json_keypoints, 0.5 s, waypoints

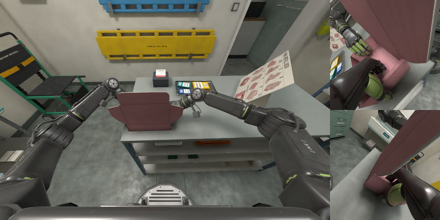R 479 -21 873, 0 18 -98, 2 98 18, 24, tips 14 29 124, 21 65 125, 4 71 124, -13 67 122, -28 69 109. L 490 176 871, -4 8 -100, 23 97 7, 67, tips 15 -6 124, 21 -88 126, 4 -88 125, -12 -89 122, -27 -91 109. Base. Head 0 49. Camera 98 0 1387, 66 0 -75, 0 -100 0
{"right": {"points": [478.9, -41.8, 990.9, 478.7, -42.3, 869.0, 479.5, 0.9, 876.7], "thumb": [13.7, 29.4, 123.7], "index": [21.3, 65.4, 124.9], "middle": [4.2, 71.2, 124.4], "ring": [-12.8, 67.3, 121.8], "little": [-28.0, 69.2, 109.4]}, "left": {"points": [494.5, 167.2, 990.1, 499.6, 218.7, 873.4, 479.9, 133.9, 867.7], "thumb": [15.2, -5.7, 124.3], "index": [21.2, -88.1, 125.6], "middle": [4.1, -87.7, 125.1], "ring": [-12.4, -88.8, 121.8], "little": [-27.5, -90.6, 108.6]}, "base": [0.0, 0.0, 0.000], "head": [0.001, 0.850]}

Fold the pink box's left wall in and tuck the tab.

{"right": {"points": [478.9, -68.4, 985.1, 479.3, -36.1, 868.8, 479.7, -11.4, 878.7], "thumb": [14.3, 50.9, 116.3], "index": [20.7, 51.0, 119.9], "middle": [4.3, 69.4, 123.6], "ring": [-11.8, 63.3, 120.8], "little": [-28.0, 69.0, 109.4]}, "left": {"points": [493.8, 164.9, 974.8, 497.8, 224.1, 860.6, 476.5, 133.5, 851.1], "thumb": [15.5, -5.2, 124.3], "index": [21.0, -87.7, 125.5], "middle": [3.8, -99.9, 127.5], "ring": [-12.4, -88.3, 121.8], "little": [-27.4, -90.9, 109.2]}, "base": [0.1, 0.0, 0.000]}
